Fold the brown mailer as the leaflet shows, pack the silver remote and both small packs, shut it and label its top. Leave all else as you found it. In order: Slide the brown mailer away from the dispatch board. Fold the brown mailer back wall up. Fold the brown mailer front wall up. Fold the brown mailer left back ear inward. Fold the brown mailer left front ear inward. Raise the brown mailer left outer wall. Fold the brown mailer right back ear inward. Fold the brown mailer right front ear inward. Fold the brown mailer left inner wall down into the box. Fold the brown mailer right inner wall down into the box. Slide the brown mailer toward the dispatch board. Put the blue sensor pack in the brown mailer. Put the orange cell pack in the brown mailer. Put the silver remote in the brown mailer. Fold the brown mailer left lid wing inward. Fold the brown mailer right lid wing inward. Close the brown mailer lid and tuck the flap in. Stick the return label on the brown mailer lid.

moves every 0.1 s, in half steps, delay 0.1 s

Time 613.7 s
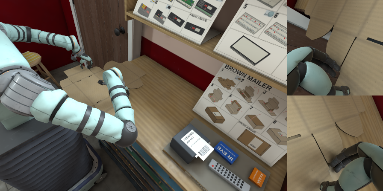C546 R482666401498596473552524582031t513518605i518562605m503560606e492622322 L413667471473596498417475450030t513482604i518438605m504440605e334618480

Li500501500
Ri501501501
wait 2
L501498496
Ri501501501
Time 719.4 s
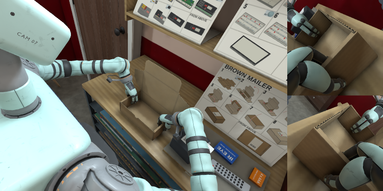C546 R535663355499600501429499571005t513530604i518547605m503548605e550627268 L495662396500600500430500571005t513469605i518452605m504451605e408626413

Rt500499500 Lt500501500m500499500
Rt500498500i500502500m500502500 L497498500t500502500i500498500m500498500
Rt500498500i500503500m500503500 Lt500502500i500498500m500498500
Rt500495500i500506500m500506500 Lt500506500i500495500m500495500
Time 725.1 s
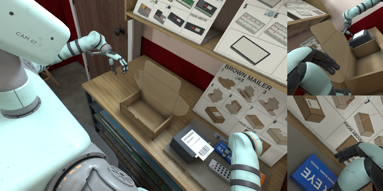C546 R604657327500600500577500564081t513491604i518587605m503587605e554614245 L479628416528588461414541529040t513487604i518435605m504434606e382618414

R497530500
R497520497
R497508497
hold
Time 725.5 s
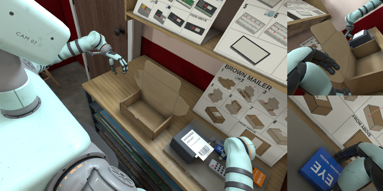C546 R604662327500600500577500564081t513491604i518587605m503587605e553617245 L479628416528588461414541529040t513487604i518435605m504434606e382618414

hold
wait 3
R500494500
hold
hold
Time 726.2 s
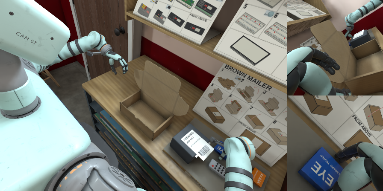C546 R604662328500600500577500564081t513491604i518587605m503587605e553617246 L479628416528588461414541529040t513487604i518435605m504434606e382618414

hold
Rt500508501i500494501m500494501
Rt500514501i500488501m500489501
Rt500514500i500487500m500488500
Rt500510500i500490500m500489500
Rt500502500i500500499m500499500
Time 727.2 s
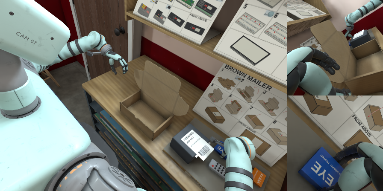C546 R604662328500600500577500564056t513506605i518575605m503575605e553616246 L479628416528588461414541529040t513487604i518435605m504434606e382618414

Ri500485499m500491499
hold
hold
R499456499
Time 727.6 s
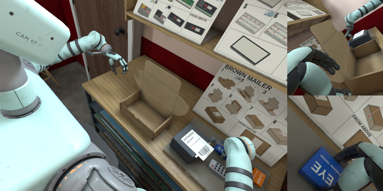C546 R604662328500600500577500564054t513507605i518573605m503574605e553616246 L479628416528588461414541529040t513487604i518435605m504434606e382618414

R497414497
R496400496
R489402497
R456418496
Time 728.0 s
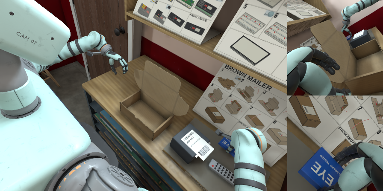C546 R603645327500600500577500564054t513507605i518573605m503574605e556610244 L479628416528588461414541529040t513487604i518435605m504434606e382618414

R421440492
R395464487500498500500
R381484487
R377494497500496503500
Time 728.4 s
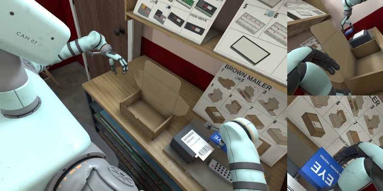C546 R582634325501600500576499565054t513507605i518573605m503574605e556600236 L478628415528588461414541529040t513487604i518435605m504434606e382618414

R377496511
R381498532500496503500e513522547
R389502553i500488500m501494500e520538579
R399504568499496501500e520538607
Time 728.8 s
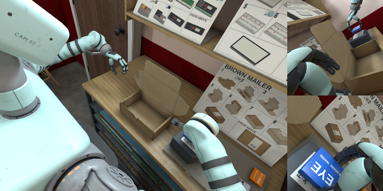C546 R559634330501600501575499566054t513507605i518573605m503574605e557602239 L478628415528588461414541529040t513487604i518435605m504434606e382618414

R409504581e516534626
R414504587e505530634
R419506591501498501500i499486499m500492499
R420506592501496501500
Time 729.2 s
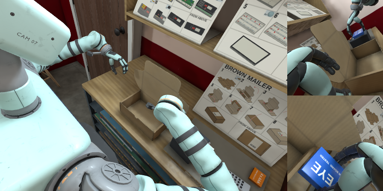C546 R539636348500600500574500567054t513507605i518573606m504574605e560609266 L479628416528588461414541529040t513487604i518435605m504434606e382618414

R420506592
R421506591501498501500
R423508590501496501500e448514609
R424516588e440520595
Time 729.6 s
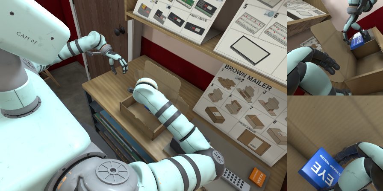C546 R522638369500600499573500569054t513507605i518573605m504574605e554611294 L478628416528588461414541529040t513487604i518435605m504434606e382618414

R430530580
R451556553
R476580524503498500500
R494588506
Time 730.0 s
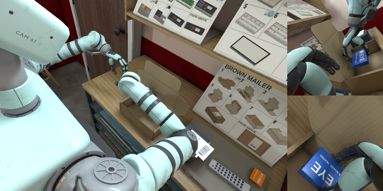C546 R508651385501600499572500570054t513507605i518573605m504574605e539618311 L478629416529588461414541529040t513487604i518435605m504434606e382618414

R501584499
R501562496
R501536496
R501514496
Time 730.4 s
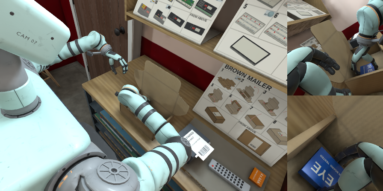C546 R508665385501600500571500570054t513507605i518573605m504574605e537624308 L478628416529588461414541529040t513487604i518435605m504434606e382618414

hold
hold
hold
hold
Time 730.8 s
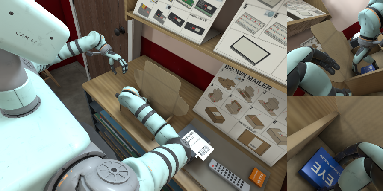C546 R509666385500600500571500570054t513507605i518573605m504574605e537624308 L478628416529588461414541529040t513487604i518435605m504434606e382618414

R500498497
R501498496
R501498496
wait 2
Rt501510500i500493500m500496500
Rt501500500i500499500m500499500
Rt500499500i500501500m500501500
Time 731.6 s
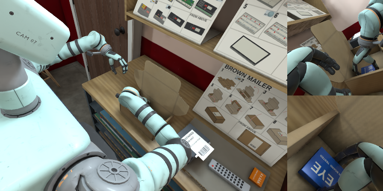C546 R509666384500600500571500570054t513506605i518573605m504574605e537624308 L478628416529588461414541529040t513487604i518435605m504434606e382618414

Rt500499500i500502500m500502500
Rt499499500i500503500m500503500
Rt500498500i500503500m500503500
Rt500492500i500507500m500507500
Rt500493500i500505500m500505500
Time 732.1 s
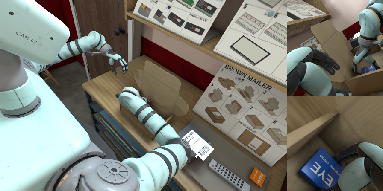C546 R509666384500600500571500570061t513503605i518576605m504577605e537624308 L478628416529588461414541529040t513487604i518435605m504434606e382618414

Rm500504500
hold
hold
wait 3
R500474497
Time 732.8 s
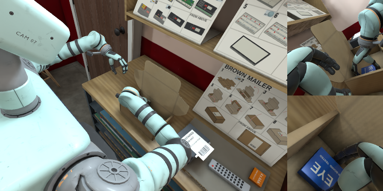C546 R509666384500600500571500570073t513496605i518581606m504582605e537624308 L478628416529588461414541529040t513487604i518435605m504434606e382618414

R500436497e511476511
R501410496e514464517
R504400493e514460517
R521412473
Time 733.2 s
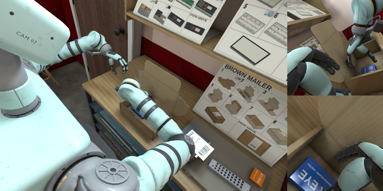C546 R509652384500600500571500570073t513496605i518581606m504582605e539620310 L478628416529588461414541529040t513487604i518435605m504434606e382618414

R546438439
R567462415500502500500
R579478403
R581486400499502501500
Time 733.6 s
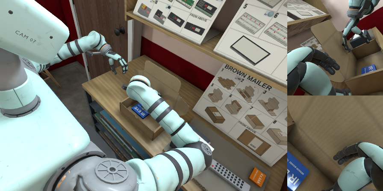C546 R522640368500600501572499570073t513496605i518581606m504582605e552614295 L478628416529588461414541529040t513487604i518435605m504434606e382618414

R580488399
R580488399497502500500e530486373
R580488399e518482368
R581488401499502499500e508472364
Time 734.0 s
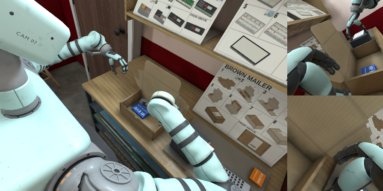C546 R540637347499600501572500569073t513496605i518581606m504582605e559611266 L478628416529588461414541529040t513487604i518435605m504434606e382618414

R584490403499502499500e495464366
R589494410e484458374
R594496416499502499500e475454386
R600500424e471458407
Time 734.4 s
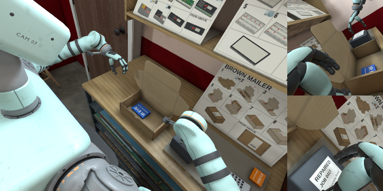C546 R560636327500600500573500568073t513496605i518581606m504582605e556602237 L478628415529588461414541529040t513487604i518435605m504434606e382618414

R606506436500502500500
R610510446
R613514454499502499500
R616516460
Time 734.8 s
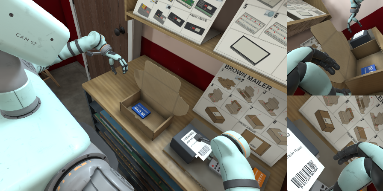C546 R582638316499600500573501568073t513496605i518581606m504582605e552596227 L478628416529588461414541529040t513487604i518435605m504434606e382618414

R616518463500502497500
R616518463
R614518464501502499500
R614520464
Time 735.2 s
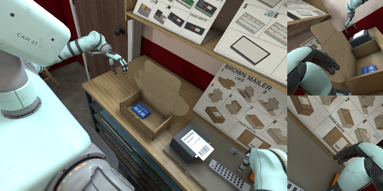C546 R608642308499600500574500567073t513496605i518581606m504582605e552598228 L479628416528588461414541529040t513487604i518435605m504434606e382618414

R616520465499502499500
R586514475
R537506491
hold
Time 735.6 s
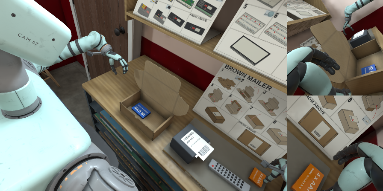C546 R630647301499600500575501566073t513496605i518581606m504582605e556603239 L479628416528588461414541529040t513487604i518435605m504434606e382618414

hold
hold
hold
hold
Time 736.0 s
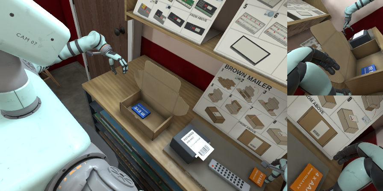C546 R630646301500600500575500566073t513496605i518581606m504582605e556603239 L478628415528588461414541529040t513487604i518435605m504434606e382618414

R496498504
hold
hold
hold
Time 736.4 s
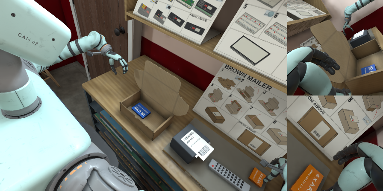C546 R629647302500600500575500566073t513496605i518581606m504582605e556604239 L479628415528588461414541529040t513487604i518435605m504434606e382618414

R493524501500498500500t500499500i500502500m500502500
R490552501500496500500
R490556501501494499500
R492548500
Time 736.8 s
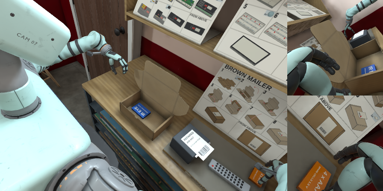C546 R628656302500600500573500569076t513495605i518583605m504584605e555608239 L479628416528588461414541529040t513487604i518435605m504434606e382618414

R494536500500498500500
R494524500
R497510500
R499500499
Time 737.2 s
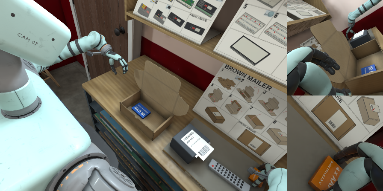C546 R627662302500600500572500569076t513495605i518583605m504584605e554611240 L479628415528588461414541529040t513487604i518435605m504434606e382618414

hold
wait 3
R497494497
hold
hold
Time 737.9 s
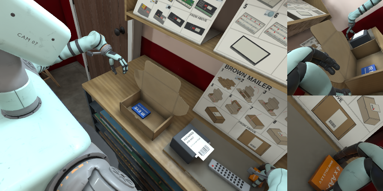C546 R627662302500600500572500569076t513495605i518583605m504584605e554611240 L479628415528588461414541529040t513487604i518435605m504434606e382618414

hold
Rt500505500i500495500m500495500
Rt500511500i500489500m500489500
Rt500503500i500499500m500499500
Rt500509501i499496501m500498500
Rt500498500i500498500m500497500
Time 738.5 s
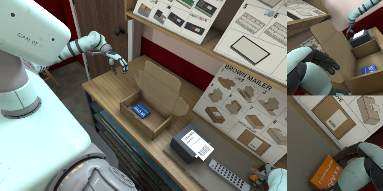C546 R628662302500600500572500569061t513502605i518576606m504577606e554611240 L479628415528588461414541529040t513487604i518435605m504434606e382618414

Ri500497500m500495500
Rt500496499i500504499m500495500
Rt500502500i500502500m500500499
Rt500510500i500496500m500498499
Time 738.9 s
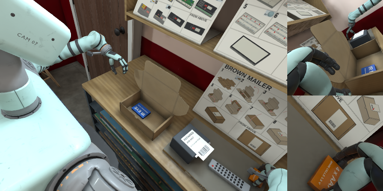C546 R628662302500600500572500569063t513501605i518578606m504574606e554611240 L479628415528588461414541529040t513487604i518435605m504434606e382618414

Rt501518500i500489500m500496499
Rt501518500i500489501m500494500
Rt501518499i499488500m500490500
Rm500490499
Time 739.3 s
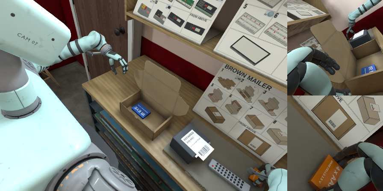C546 R627662302500600500572500569057t513505605i518575606m504575605e554611240 L479628415528588461414541529040t513487604i518435605m504434606e382618414

hold
hold
R499456499t500519498m500492499
R494416500
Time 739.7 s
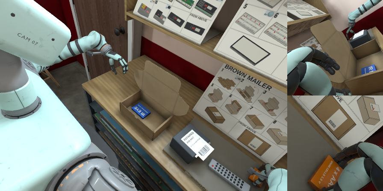C546 R627661302500600500572500569057t513504605i517574606m503574605e554611240 L479628415528588461414541529040t513487604i518435605m504434606e382618414

R470408504
R444418512
R414444519e487468456
R388466525e483474458
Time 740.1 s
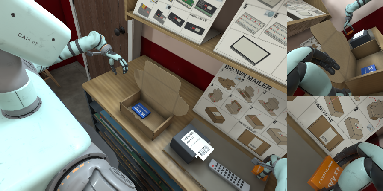C546 R616642305501600500572500569057t513504605i517574606m503574605e553600231 L479628415528588461414541529040t513487604i518435605m504434606e382618414

R379480526
R379484526
R379484526500498503500
R377484528
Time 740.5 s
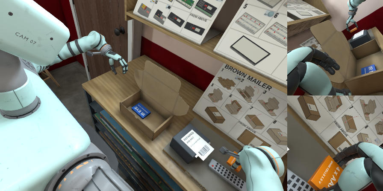C546 R593639309501600500572499569057t513504605i517574606m503574605e551595224 L479628415528588461414541529040t513487604i518435605m504434606e382618414

R379486532t499519499i500490499
R381486537
R386488547
R393492560
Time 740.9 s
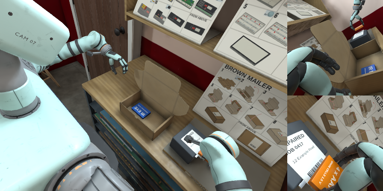C546 R568636317501600500572500569057t512504605i517574605m503574605e551593225 L479628415528588461414541529040t513487604i518435605m504434606e382618414

R401496574e536564600
R409500584501498501500e532566624
R419502594e523554638
R428504598e511542643
